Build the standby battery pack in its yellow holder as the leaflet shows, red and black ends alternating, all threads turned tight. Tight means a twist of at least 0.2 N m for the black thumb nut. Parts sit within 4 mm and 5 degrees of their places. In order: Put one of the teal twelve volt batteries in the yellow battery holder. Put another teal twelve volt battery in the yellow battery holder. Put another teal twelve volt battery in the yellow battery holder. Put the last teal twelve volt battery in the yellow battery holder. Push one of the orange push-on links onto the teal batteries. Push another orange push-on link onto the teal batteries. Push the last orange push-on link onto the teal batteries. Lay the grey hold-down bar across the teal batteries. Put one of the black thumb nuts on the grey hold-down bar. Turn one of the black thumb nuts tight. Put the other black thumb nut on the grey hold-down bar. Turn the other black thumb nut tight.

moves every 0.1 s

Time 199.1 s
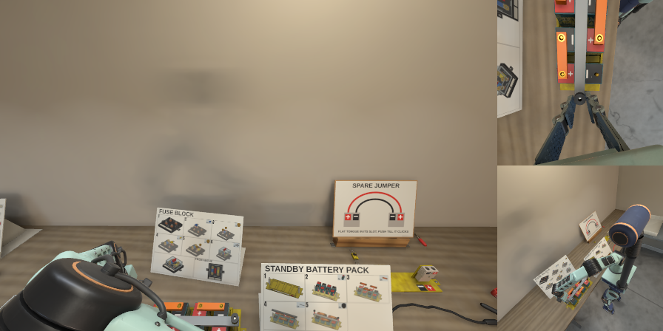C527 R405671316500600500528500404024e456551264

R499501500499552500500
R499501500500552500500
R500501500499552499500e492512486
R500501500499551500500
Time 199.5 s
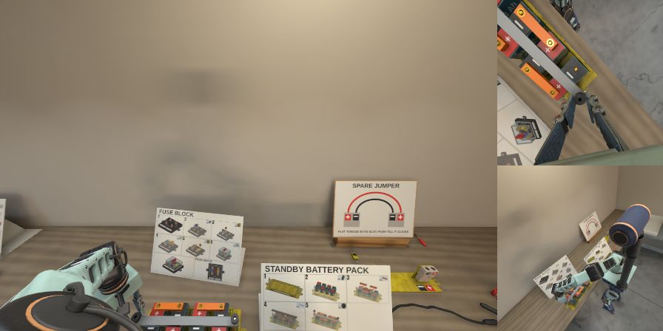C527 R405671316500600500452500412024e453555258

R500501500500552500500
R500501500500551500500e493512488
R500502499499552500500
R500502499499552499500
